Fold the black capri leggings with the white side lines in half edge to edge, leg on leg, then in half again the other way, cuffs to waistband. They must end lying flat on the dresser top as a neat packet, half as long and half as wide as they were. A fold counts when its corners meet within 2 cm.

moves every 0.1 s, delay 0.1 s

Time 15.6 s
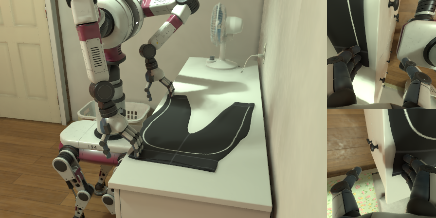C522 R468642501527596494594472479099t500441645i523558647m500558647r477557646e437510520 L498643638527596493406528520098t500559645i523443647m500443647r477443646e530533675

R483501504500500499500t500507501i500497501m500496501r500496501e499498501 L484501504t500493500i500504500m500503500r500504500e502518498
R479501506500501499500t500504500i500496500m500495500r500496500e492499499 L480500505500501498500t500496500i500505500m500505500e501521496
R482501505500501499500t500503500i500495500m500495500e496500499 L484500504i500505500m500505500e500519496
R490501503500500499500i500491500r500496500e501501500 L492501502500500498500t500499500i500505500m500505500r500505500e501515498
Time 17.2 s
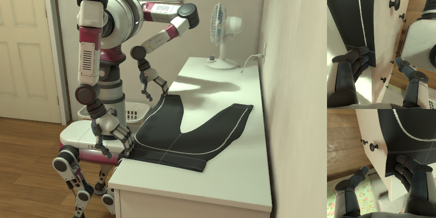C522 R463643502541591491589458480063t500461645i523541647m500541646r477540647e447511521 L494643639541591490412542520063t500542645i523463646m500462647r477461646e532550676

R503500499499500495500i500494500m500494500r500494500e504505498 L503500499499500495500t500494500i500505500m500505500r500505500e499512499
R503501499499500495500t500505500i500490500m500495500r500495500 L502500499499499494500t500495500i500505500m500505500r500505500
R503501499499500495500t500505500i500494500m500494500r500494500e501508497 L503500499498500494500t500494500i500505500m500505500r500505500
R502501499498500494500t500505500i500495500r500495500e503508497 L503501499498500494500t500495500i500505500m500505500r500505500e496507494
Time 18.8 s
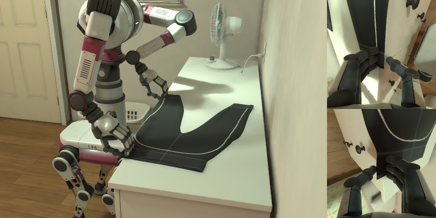C522 R468641500559579487577439482019t500481645i523518647m500518647r477518647e455520520 L498641638560579486423561517018t500519645i523485647m500484647r477482646e529558670

R503494499502500508500t500505500i500494500m500495500r500495500 L503494499502500508500t500495500i500505500m500505500r500505500
R503495498502500508500t500505500i500494500m500495500r500495500 L503495499502500508500t500495500i500505500m500505500r500505500
R502496499502500508500t500505500i500494499m500495500r500495500 L503496500502500508500t500495500i500505500m500505500r500505500
R502497500501500507500t500505500i500494499m500495500r500495500 L502497500501500507500t500495500i500505500m500505500r500505500
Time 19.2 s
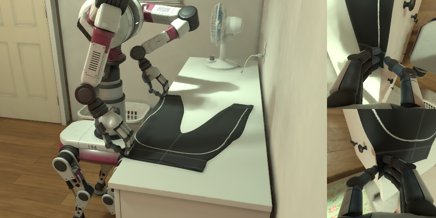C522 R469639500550586489584449481009t500486645i523511647m500512647r477512647e462515525 L500639638551585488417552518007t500514645i523490647m500489647r477488647e533553677

R501498500501500506500t500505500i500494500m500495500r500495500 L501498499501500506500t500495500i500505500m500505500r500505500
Rt500505500i500495500m500494500r500494500 Lt500495500i500505500m500506500r500505500
Rt500505500i500495500m500494500r500494500 Lt500495500i500505500m500506500r500505500
Rt500506500i500494500m500492499r500494500 L500499500t500494500i500505500m500508499r500505500
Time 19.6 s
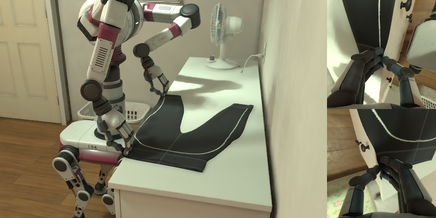C522 R469638500544589490587455480003t500489646i523506647m500510648r477507647e466513528 L500638638545589490413546519001t500511646i523495647m500492648r477493647e535551681

Rt500502499m500494499r500494500 Lt500498499m500503498r500505500
Rt500509496i500496498m500492497r500496498 Lt500495498i500502499m500507497r500501499
Rt500515493i500494496m500489495r500493496 Lt500490496i500505498m500510496r500503499
Rt500519492i500492496m500487495r500493496 Lt500485493i500507496m500513495r500505497
Rt500518492i500494497 Lt500483492i500508496m500514494r500506497
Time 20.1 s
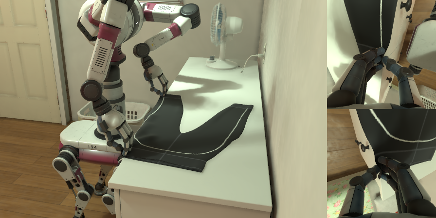C522 R469638500544589490587455480002t500489646i523501646m500509649r477501646e466513528 L500638638545589490413546519001t500510646i523499647m500492649r477497646e535551681

Lm500514494
Rm500486494 Li500505498r500503499
hold
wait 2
R501492500501502502500 L501489499501502502500
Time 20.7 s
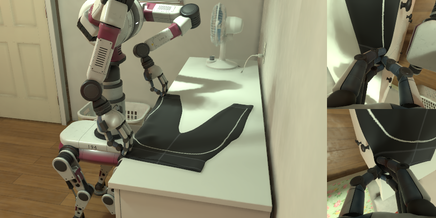C522 R469638500544589490587455480001t500490646i523499645m500510649r477500646e466513528 L500638638545589490413546519000t500510646i523501646m500491649r477501645e535551681

R503482500502504504500 L503476498502503504500e505481514
R506474499502505506500 L509465497502504505500e507472523
R509471497502505507500 L515459496502506506500e507466531
R514470495502506507500e521479531 L522457493503506507500e507465536
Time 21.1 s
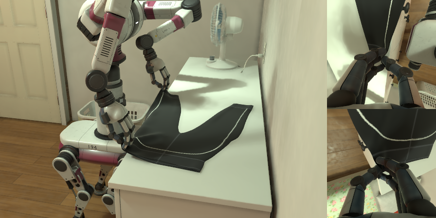C522 R471630500538592490588461474001t500491646i523497644m500510649r477499645e469507534 L502627637539591490412541524000t500509646i523501646m500491649r477502645e536544687

R518470493502506507500e524485532 L528459491503506507500e504469536
R522473492503506507500e527492532 L534462488503506507500e502475533
R525476490503506507500e528499530 L540466486503506507500e501483529
R527480489503506507500e529506528 L545471484502506507500e500491522
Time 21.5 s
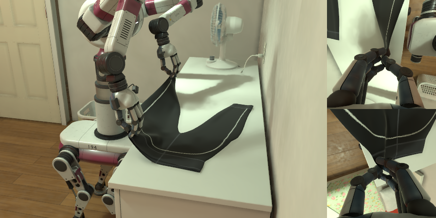C522 R479618497527596491589471465001t500491646i523497644m500510649r477499645e479500547 L515610633528595491411530534000t500509646i523501646m500491649r477502644e538531701

R529484489502506506500e528511524 L547476484502506507500e501496516
R525489491502505505500 L541484486502505505500e501500507
R520494493502504504500 L532491488502504503500e501503501
R517496493501504503500 L528493490501504503500e501505499
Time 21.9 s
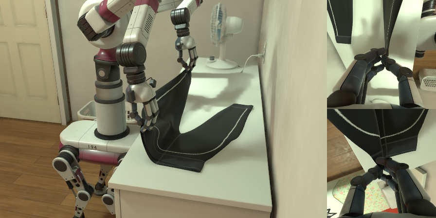C522 R489612493518598492589481458001t500492646i523497644m500510649r477498645e490504557 L533601627518598492411520542000t500509646i523501646m500491649r477502644e538528708

R517496493501503503500 L527494491501503503500
R518497494501503503500 L528496491501503503500
R516499494501503503500 L526498490501503502500
R510500496 L516499493
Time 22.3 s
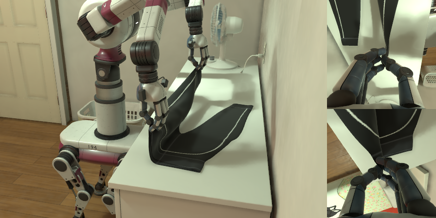C522 R497611491513599493587486453001t500492646i523497644m500510649r477498645e495509561 L544599623513599493413515546000t500509646i523501646m500491649r477502644e538530706

L506500498500501500500
hold
hold
hold
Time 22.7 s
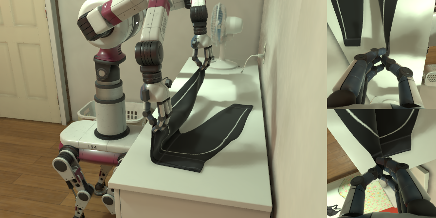C522 R498611490512599493587487452001t500492646i523497644m500510649r477498645e496510561 L547599622512599493413514548000t500509646i523501646m500491649r477502644e538531705

hold
R500499500
hold
hold
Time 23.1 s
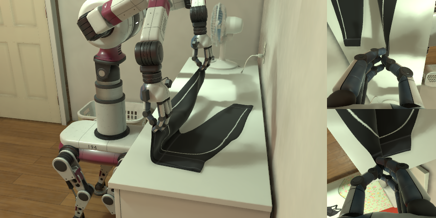C522 R498611490512599493587486452001t500492646i523497644m500510649r477498645e496510561 L547599622513599493413514548000t500509646i523501646m500491649r477502644e538531705

hold
hold
hold
hold
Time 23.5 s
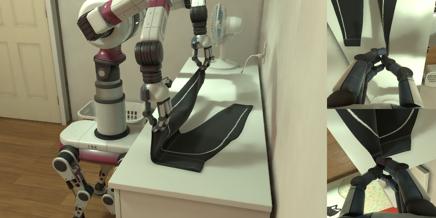C522 R498611490512599493587486452001t500492646i523497644m500510649r477498645e496510561 L547599622513599493413514548000t500509646i523501646m500491649r477502644e538531705

hold
L500499500
R500499500 Le501503500
Re502503501 L500499500e502505500
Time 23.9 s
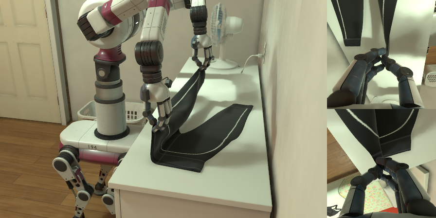C522 R498611490512599493587486452001t500492646i523497644m500510649r477498645e496510561 L547599622513599493413514548000t500509646i523501646m500491649r477502644e538530705

R500499500e503504502 L500499500e504506501
R500499500e504505502 Le505505501
Re505506503 Le506507501
Re505506503 L500498500e507508501
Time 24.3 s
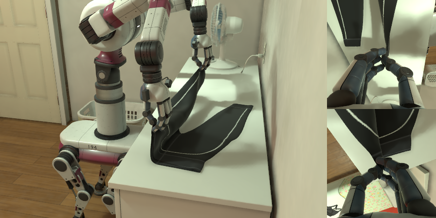C522 R498610490512599493587487452001t500492646i523497644m500510649r477498645e497512562 L547599621512599493413514548000t500509646i523501646m500491649r477502644e540533705

R500498500e506507503 Le508509500
Re508509504 L500499500e510511500
Re509510504 Le511512499
Re510511504 L500499500e512513499
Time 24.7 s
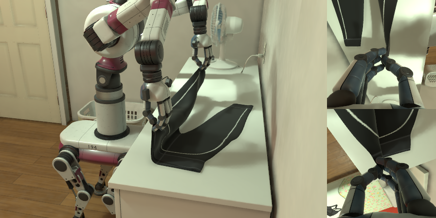C522 R498610490512599493587486453001t500492646i523497644m500510649r477498645e500515564 L547599622512599493413514547000t500509646i523501646m500491649r477502644e543537705

Re510512504 Le512513498
Re511513503 Le513514498
Re511513503 Le513514497
R500500500e511513502 L500500500e512514497
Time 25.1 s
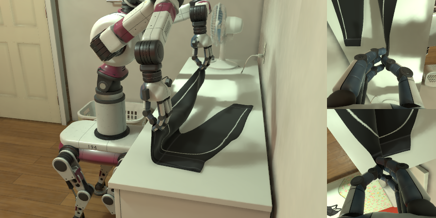C522 R498610490512599493587486453001t500492646i523497644m500510649r477498645e505520565 L547598621513599492413515548000t500509646i523501646m500491649r477502644e549543705

Re510513502 L500500500e511513497
R499500500e509512501 Le510512497
R500502500e508511500 L500501500e509511497
Re507510500 L501502500e507509497
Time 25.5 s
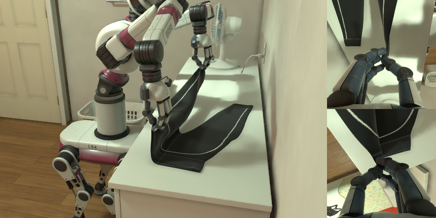C522 R498610490512599493587486453000t500492646i523497644m500510649r477498645e509525567 L547598622513599493413515547000t500509646i523501646m500491649r477502644e554549704

Re506508500 Le506507497
R500501500 L500501500
hold
hold
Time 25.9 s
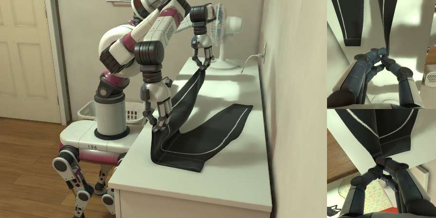C522 R499610490512599493587486453000t500492646i523497644m500510649r477498645e511528567 L547599621513599493413515547000t500509646i523501646m500491649r477502644e556551703

L499501500
hold
hold
hold
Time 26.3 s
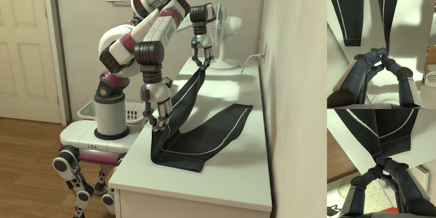C522 R498611490512599493587487453000t500492646i523497644m500510649r477498645e511528567 L547599621512599493413514547000t500509646i523501646m500491649r477502644e556551703

hold
R500500500
hold
R502500499 L503501499
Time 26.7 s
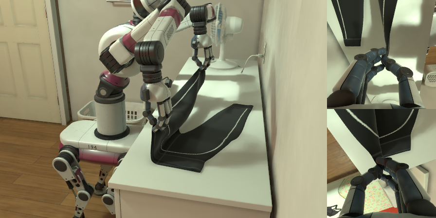C522 R498611490512599493587487453000t500492646i523497644m500510649r477498645e511528567 L547599621512599493413514548000t500509646i523501646m500491649r477502644e556551703

R509500497500501500500e509511499 L516502494e502505495
R515501495e514518499 L528503489e503508491
R518504493e512516498 L532506487501500501500e502508490
R517504493e506510497 L529505488e501507490
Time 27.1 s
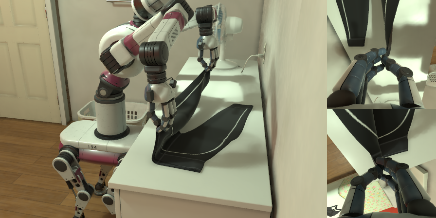C522 R503611488511599493587487452000t500492646i523497644m500510649r477498645e514532567 L555600618512599493413514548000t500509646i523501646m500491649r477502644e557553701

R515503494e503507496 L526505489e501506491
R517506494e504508496 L529509489e501508490
R523511492e506511495 L538515485e501511486
R526514490e507514493 L543520482e501515482
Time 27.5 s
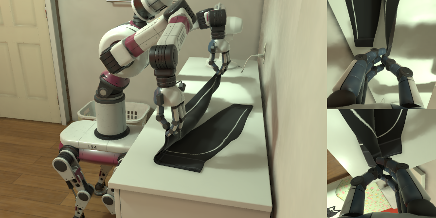C522 R510613486511599494587487452000t500492646i523497644m500510649r477498645e517536566 L568603614511599494413513548000t500509646i523501646m500491649r477502644e557556697

R525518490e507516492 L543526483e501519480
R524521491e507516492 L541531484e500520480
R520523493e506516492 L534534486e500521481
R516525494e503512491 L528537488e499522483
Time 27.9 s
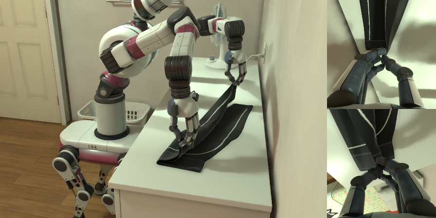C522 R521621482511599494587487452000t500492646i523497644m500510649r477498645e520542563 L585615607511599494413512548000t500509646i523501646m500491649r477502644e558564688

R513528495 L522540491e500523487
R509527497 L516539494e500522491
R505522499 L508533496
R503516499 L504523498
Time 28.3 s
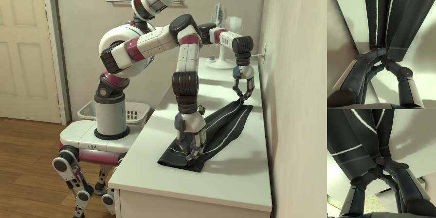C522 R526632480511599494587487452000t500492646i523497644m500510649r477498645e522548560 L594631603511599494413513548000t500509646i523501646m500491649r477502644e557573681

R500508500 L500512499
hold
L500501500
hold
L501501499
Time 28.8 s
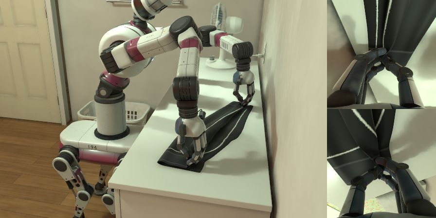C522 R526635480512599493587486452000t500492646i523496644m500510649r477498645e522550559 L594635603512599494413513548000t500509646i523501646m500491649r477502644e557576681

R499501500 L504501496
Ri500499500 L506500494
R500501499t500509495i500503501m500489495r500502500 L506500495t500489495i500500499m500510496r500497500
R502500499t500502498i500508502m500494497r500507501 L505499497t500496497i500494500m500504497r500493501
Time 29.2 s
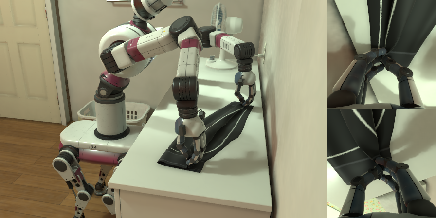C522 R526635480512599493587486452000t500492646i523497644m500511649r477498645e522550559 L596635602512599494413513548000t500509646i523501646m500491649r477502644e557576678

R503500498t500493500i500516503m500503498r500515502 L503499498t500506499i500486501m500496498r500486502
R503499498t500497500i500512503m500498498r500510502 L503498498499500499500t500502499i500491501m500500497r500491502
R503499498t500489500i500518502m500505497r500514501 L503498498498500497500t500510500i500485501m500493498r500488502
R504498498500500499500t500494500i500507501m500502499r500505501 L503498499498500495500t500505500i500494500m500496499r500495500
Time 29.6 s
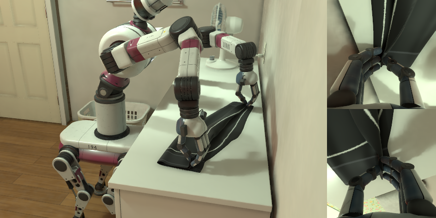C522 R527635480512599493587487452005t500489645i523509647m500511647r477509647e522550559 L598635601513599493413515547004t500512645i523491646m500490647r477491646e556576677

R506499496499500498500t500490500i500509500m500508500r500509500 L503498499497500495500t500509500i500491500m500491500r500491500
R508499495498500497500t500496500i500502500m500504501r500503500 L503498498497500495500t500504500i500497500m500496501r500496500
R509499495498500496500t500493500i500506500m500508501r500507500 L503498499497500494500t500507500i500493500m500493500r500492500
R510498494497500495500t500497500i500503500m500504500r500504500 L503498499497500494500t500504500i500496500m500496500r500495500
